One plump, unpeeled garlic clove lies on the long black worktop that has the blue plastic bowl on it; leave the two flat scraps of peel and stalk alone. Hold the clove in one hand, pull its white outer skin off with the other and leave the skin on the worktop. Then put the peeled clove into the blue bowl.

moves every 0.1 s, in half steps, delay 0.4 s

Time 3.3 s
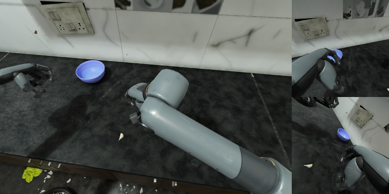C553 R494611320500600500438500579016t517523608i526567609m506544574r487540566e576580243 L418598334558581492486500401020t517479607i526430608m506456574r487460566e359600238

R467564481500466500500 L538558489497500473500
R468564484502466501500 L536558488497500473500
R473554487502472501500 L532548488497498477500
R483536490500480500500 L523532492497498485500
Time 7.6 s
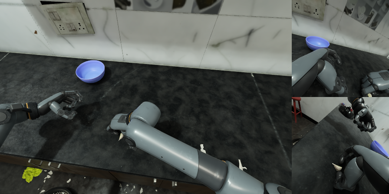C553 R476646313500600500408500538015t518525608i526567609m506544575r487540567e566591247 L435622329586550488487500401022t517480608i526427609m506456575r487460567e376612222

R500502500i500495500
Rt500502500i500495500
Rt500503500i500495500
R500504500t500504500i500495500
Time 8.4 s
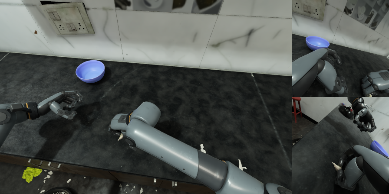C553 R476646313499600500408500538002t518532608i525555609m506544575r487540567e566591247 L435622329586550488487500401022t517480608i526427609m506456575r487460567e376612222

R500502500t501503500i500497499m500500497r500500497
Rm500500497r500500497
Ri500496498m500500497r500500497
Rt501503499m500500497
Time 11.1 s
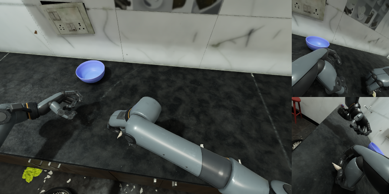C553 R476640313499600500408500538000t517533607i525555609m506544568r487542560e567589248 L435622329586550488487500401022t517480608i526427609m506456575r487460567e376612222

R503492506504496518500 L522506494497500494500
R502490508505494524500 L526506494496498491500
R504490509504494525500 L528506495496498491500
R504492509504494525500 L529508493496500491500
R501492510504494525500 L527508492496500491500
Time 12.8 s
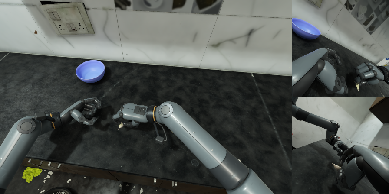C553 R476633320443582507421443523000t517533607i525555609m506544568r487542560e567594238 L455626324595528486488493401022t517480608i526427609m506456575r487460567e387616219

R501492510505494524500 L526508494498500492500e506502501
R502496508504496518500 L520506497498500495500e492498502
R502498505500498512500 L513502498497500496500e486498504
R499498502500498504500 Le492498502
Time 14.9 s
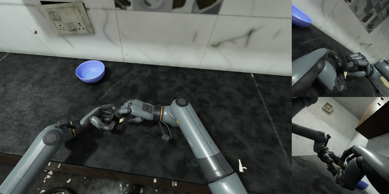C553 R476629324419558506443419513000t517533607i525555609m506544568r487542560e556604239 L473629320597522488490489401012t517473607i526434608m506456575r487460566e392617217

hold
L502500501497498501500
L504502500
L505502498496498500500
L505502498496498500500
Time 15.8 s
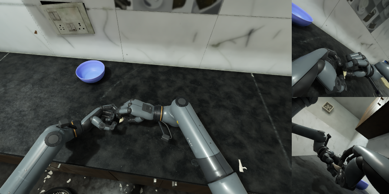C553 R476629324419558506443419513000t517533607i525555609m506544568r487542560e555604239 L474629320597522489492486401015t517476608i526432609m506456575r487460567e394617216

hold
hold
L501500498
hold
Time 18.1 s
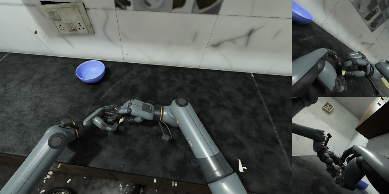C553 R476629324419558506443419513000t517533607i525555609m506544568r487542560e556604239 L475629319597522489492484402015t517476608i526432609m506456575r487460567e393617217

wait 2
L503500499
hold
L500500500
hold
Lt500497500i500503500
Lt500495500i500505500
Li500505500
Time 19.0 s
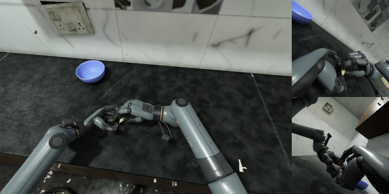C553 R476629324419558506443419513000t517533607i525555609m506544568r487542560e556604239 L476629319597522489492484402015t517476608i526432609m506456575r487460567e393617217

Lt500497500i500505500
Lt500502499i500501499
Lt501500499i500503498m500500499r500500499
Lt501497498i500504497m500500497r500500497
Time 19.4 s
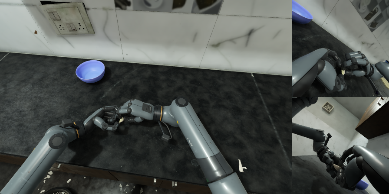C553 R476629324419558506443419513000t517533607i525555609m506544568r487542560e556604239 L476629319597522489492484402010t517472608i526436609m506456575r487460567e393617217

Lt500497499
Li500504499m500500497r500500497
Lm500500497r500500497
Lt501497499i500504499m500500497r500500497
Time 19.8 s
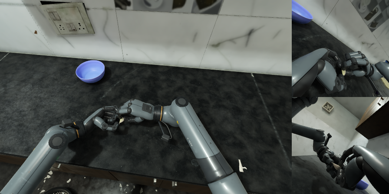C553 R476629324419558506443419513000t517533607i525554609m506544568r487542560e556604239 L476629319597522489492484402010t518473608i525437609m506456574r487460566e393617217

Li500504498m500500497r500500497
Lm500500497r500500497
R500500500 L500500500t500496499i500505498m500500497
Lm500500497r500499498
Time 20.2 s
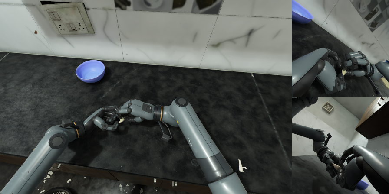C553 R476629324419558506443419513000t517533607i525554609m506544568r487542560e556604239 L476629319597522489492484402008t517472607i525438609m506456570r487460562e393617217

Lm500500497
Lm500499498r500499499
Lr500499499
Lr500499499
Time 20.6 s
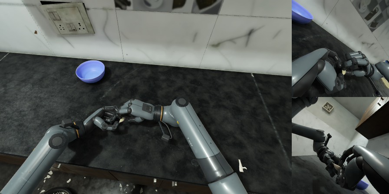C553 R476629324419558506443419513000t517533607i525554609m506544568r487542560e556604239 L476629319597522489492484402007t517471607i525439609m506456566r487460559e393617217

Lr500499499
Lr500499499
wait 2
Rt502502500i500497499r500499501
hold
Rr500500501
Ri500497498
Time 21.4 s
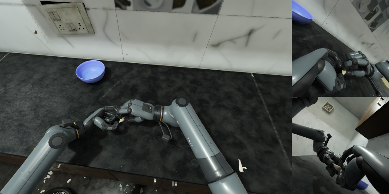C553 R476629324419558506443419513000t516532607i525554609m506544568r487542560e556604239 L476629319597522489492484402007t517470607i525439609m506455564r486457556e393617217

Rt502503499
Ri500496498r500500499
Ri500497498
hold
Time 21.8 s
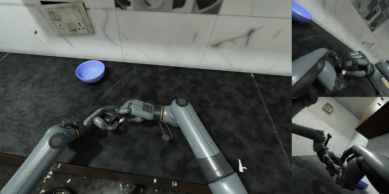C553 R476629324419558506443419513000t516532607i525554609m506544568r487541561e556604239 L476629319597522489492484402007t517470607i525439609m506455564r486457556e393617217

hold
Rr500500501 Li499505498
hold
hold
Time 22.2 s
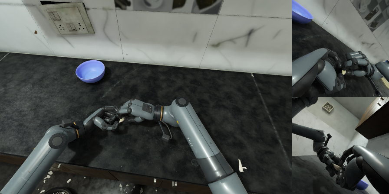C553 R476629324419558506443419513000t517532607i525554609m506544568r487541560e556604239 L476629319597522489492484402007t517470607i525439609m506455564r486457556e393617217

hold
hold
Ri500496498r500500499
Rt503504500m500500499
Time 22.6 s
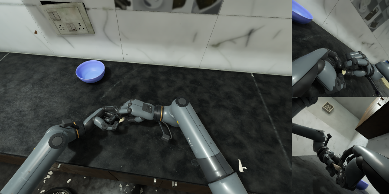C553 R476629324419558506443419513000t517532607i525554609m506544568r487541561e556604239 L476629319597522489492484402007t517470607i525439609m506455564r486457556e393617217

Rt503504499m500500498r500501498
Ri500495497
Rt502504499m500500498r500501498
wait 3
Li500505497
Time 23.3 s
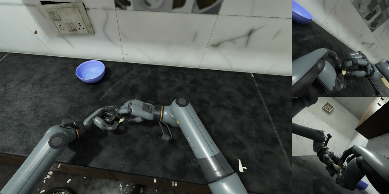C553 R476629324419558506443419513000t517533607i525554609m506544567r487542559e556604239 L476629319597521489492484402007t517470607i525439609m506455564r486457556e393617217

hold
hold
hold
hold
hold
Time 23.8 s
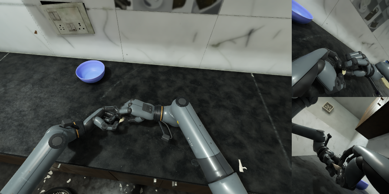C553 R476629324419558506443419513000t517533607i525554609m506544566r487542558e556604239 L476629319597522489492484402007t517470607i525439609m506455564r486457556e393617217

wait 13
R500500500
Lt500498500
R503502499
hold
Lt500497499
hold
hold
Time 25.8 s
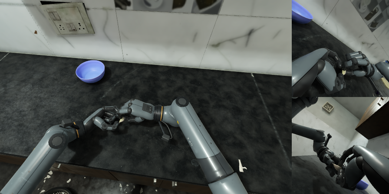C553 R476629324419558506443419513000t517533607i525554609m506544566r487542558e556604239 L476629319597522489492484402007t517471607i525439609m506455564r486457556e393617217

hold
Lt501497499
hold
hold
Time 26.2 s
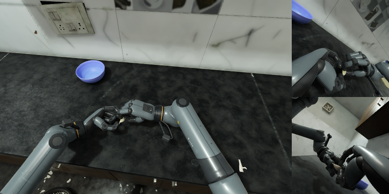C553 R476629323419558506443419513000t517533607i525554609m506544566r487542558e556604239 L476629319597522489492484402007t517471608i525439609m506455564r486457556e393617217

Li500504498
Lt500499500i500501500
Lt500501500i500499500
hold
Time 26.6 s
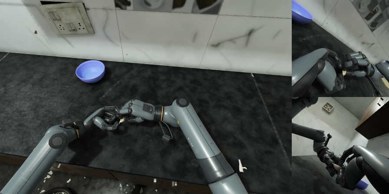C553 R476629323419558506443419513000t517533607i525554609m506544566r487542558e556604239 L476629319597522489492484402007t517471608i525439608m506455564r486457556e393617217

Rt502503499 Lt500502500i500498500
Rt500502499i500498500 Lt500505500i500494500m500501504r500501503
Rt499500501i500501502m500500509r500498508 Lt500504500m500501507r500501505
Rt499503501i500501502r500498509 Li500496500m500501507r500501505
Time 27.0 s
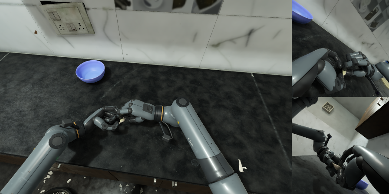C553 R476629324419558506443419513000t517533607i525554609m506544566r487542558e556604239 L476629319597522489492484402008t517471608i525439609m506455564r486457556e393617217

Rt499504501m500500507 Li500498500m500500506r500501506
Rt499505500 Lt501500500m500500504r500501505
Rt500501500e493506496 Lm500500503r500501504
Rt501502499i500497499m500500499r500500499e482514492
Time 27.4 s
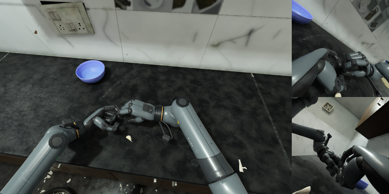C553 R476629324419558506443419513000t518536607i524550607m506544568r487542560e556604239 L476629319597522489492484402014t517475608i526434609m506456567r487458559e393617217

Rm500500497r500500497e475520488 Lt500501500i500499500
R501500498497506498500t500500499i500500499m500500498r500500498 L496498500
R505498496493514496500t500493501i501509500m500500501r500499500 L487496502
R508496493489522496500t500488500i502515501r500500502 L480494503498500499500
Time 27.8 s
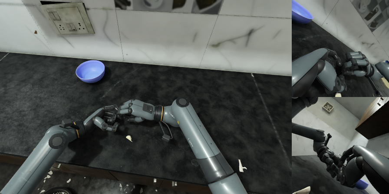C553 R476629324419558506443419513000t517539608i524551609m506544575r487540567e555604238 L476629319597522489492484402015t517476608i526432609m506456574r487459565e393617217

R511494492485528494500t500488500i501515500m500500502 L475492504
R511494492483530493500i501509500 L473492503499500497500
R509496491483530493500 L472492505
R508496491485532494500 L472492505
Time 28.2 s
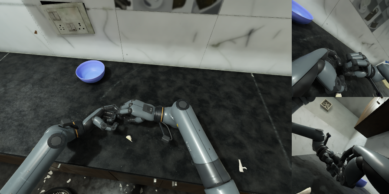C553 R477629323420560509442420518000t517537608i524553608m506544573r487540565e553607234 L475629319597521489492484402016t517476608i526431609m506456575r487460566e393617217

R509496491485532494500 L472492505
R509498491483530493500 L472490505
R508500493482532492500e542464482 L472492505
R507498495485530494500e523480479 L474494506
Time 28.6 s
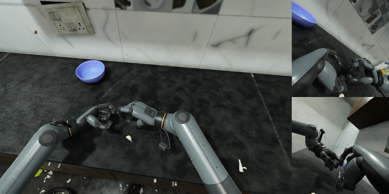C553 R479629322426565518445427540014t517526608i526567609m506544575r487540567e560606224 L469627320597520489492483402016t517476608i526431609m506456575r487460566e389616217

R502492492489524496500e487514463 L477494503
R500494491489524496500e443550443 L477494503
R506498494487530495500 L475492504
R509502496484532491500 L472492505502500501500
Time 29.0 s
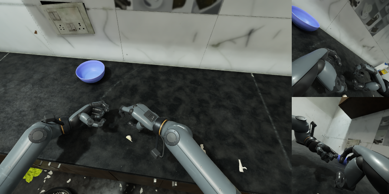C553 R482629321436572526453436561014t517525608i526568609m506544575r487541567e568599218 L463625322597520489492483402016t517476608i526431609m506456575r487460566e385615217

R509504496483532490500 L471492507503500504500
R507504495483534493500 L473492508
R506506494483534493500 L474492510503502504500
R506506494482532492500 L475492509503502506500
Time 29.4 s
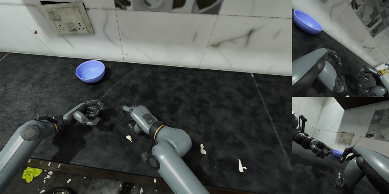C553 R483627319443576530464444575014t517525608i526568609m506544575r487541567e559607207 L458624322597520489492483402016t517476608i526431609m506456575r487460566e382614217

R504508493482532492500e420510483 L475492509505502507500
R502510492482532492500e440506489 L476492510507502508500
R502512492482532492500e450504495 L478494511507502508500
R499512493482532492500e458502502 L482494508505502507500
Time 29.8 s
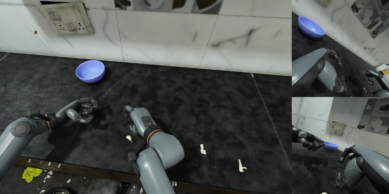C553 R484628318455583533482455588014t517525608i526568609m506544575r487541567e536615197 L452623324597523488492485401016t517476608i526431609m506456575r487460566e379613218

R498512492482530492500e467502506 L483496506505502507500
R498514492483530490500e474504513 L483496506505502507500
R497514494484532491500e481504517 L484496507505502507500
R495514493483532493500e485504523 L487496507504502509500
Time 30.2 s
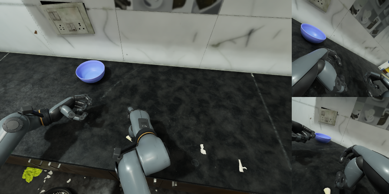C553 R485630316467589531502468595014t517525608i526568609m506544575r487541567e522617194 L446621326595529488491489401016t517476608i526431609m506456575r487460566e375612220

R495514493483530493500e487504527 L487496507504502509500
R495516493483530493500e489506533 L487496507505502507500
R495516493483530493500e491506536 L487498507507502508500
R495518493481530494500e491504541 L489498508507502508500
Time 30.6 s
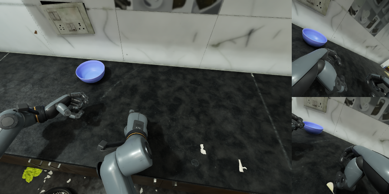C553 R485633314479594526523479595014t517525608i526568609m506544575r487541567e516618196 L442621328593535488490492401016t517476608i526431609m506456575r487460566e373610222

R495518493481530494500e492502543 L489496508505502507500
R493518492483530493500e489502544 L487496507505502507500
R493518492483530493500e489500544 L488498505505502507500
R493516492483528493500e488498546 L491498504505502507500
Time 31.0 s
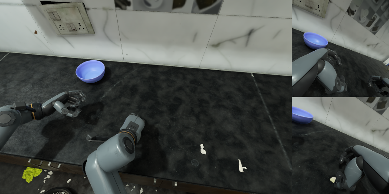C553 R485636312489598518544489589014t517525608i526568609m506544575r487541567e514619203 L439620329590541488489495401016t517476608i526431609m506456575r487460566e371609223

R496510495487522495500e492498535 L493498505503502506500
R497506496492512498500e496500523 L496498503503502504500
R498502499497506498500 L499498502
hold
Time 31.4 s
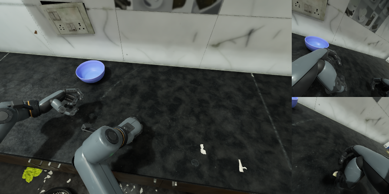C553 R484640310497600506564497577014t517525608i526568609m506544575r487541567e512619212 L437620330588547489488498401016t517476608i526431609m506456575r487460566e369608225

R500500500
hold
hold
hold
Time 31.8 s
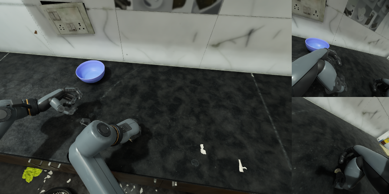C553 R483642309500600500572500569014t517525608i526568609m506544575r487541567e511619218 L436620331586550488487500401016t517476608i526431609m506456575r487460566e368608226

R503502499500496500500
R506504497499490502500
R507506495499486502500
R507508495
R505510496
